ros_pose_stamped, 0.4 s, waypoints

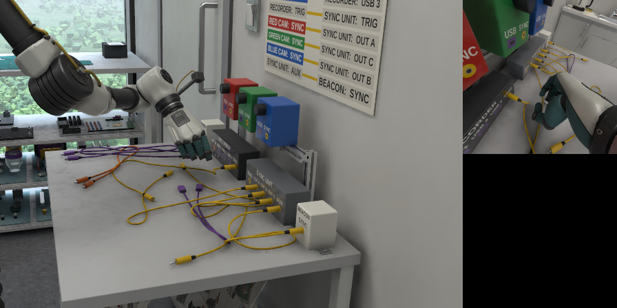R 284 -619 59, 22 -34 -91, -83 -55 1, 7, tips 17 31 107, 18 63 108, 6 43 74, -10 40 66, -21 40 59. Base. Camera -954 -890 494, 94 16 -31, 18 -98 3
pose: {position: {x: 0.2843, y: -0.6190, z: 0.0592}, orientation: {x: 0.863, y: -0.461, z: 0.181, w: 0.102}}
gripper: {position: 0.0067}
thumb: {thumb_x: 0.0174, thumb_y: 0.0314, thumb_z: 0.1065}
index: {index_x: 0.0178, index_y: 0.0628, index_z: 0.1083}
middle: {middle_x: 0.0064, middle_y: 0.0433, middle_z: 0.0740}
ring: {ring_x: -0.0097, ring_y: 0.0401, ring_z: 0.0660}
little: {little_x: -0.0209, little_y: 0.0395, little_z: 0.0592}
base: {forward: 0.0000, left: 0.0000, turn_left: 0.000}

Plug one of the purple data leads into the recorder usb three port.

pose: {position: {x: 0.2465, y: -0.6201, z: 0.0607}, orientation: {x: 0.957, y: -0.247, z: 0.148, w: 0.021}}
gripper: {position: 0.0069}
thumb: {thumb_x: 0.0174, thumb_y: 0.0311, thumb_z: 0.1066}
index: {index_x: 0.0178, index_y: 0.0629, index_z: 0.1082}
middle: {middle_x: 0.0064, middle_y: 0.0431, middle_z: 0.0739}
ring: {ring_x: -0.0097, ring_y: 0.0400, ring_z: 0.0659}
little: {little_x: -0.0206, little_y: 0.0395, little_z: 0.0593}
base: {forward: 0.0001, left: -0.0001, turn_left: 0.000}
